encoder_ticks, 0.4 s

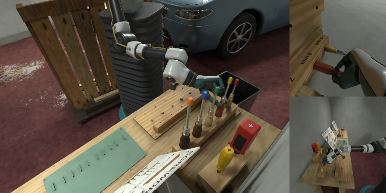R joints 20 24 76 55 -33 -108, 639 -397 111, 79 -41 -45, 46 89 0, 5, tips 15 33 124, 15 61 125, 6 45 62, -10 43 56, -22 42 51. Torso joints 432. Base. Camera 654 -923 598, -43 60 -68, 85 51 -9
2275,2321,2910,2679,1671,815,5,15,33,124,15,61,125,6,45,62,-10,43,56,-22,42,51,432,0,0,2048

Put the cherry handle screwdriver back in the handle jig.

2280,2314,2864,2727,1693,749,0,16,48,119,18,46,120,6,45,63,-10,43,56,-21,41,51,432,0,0,2048
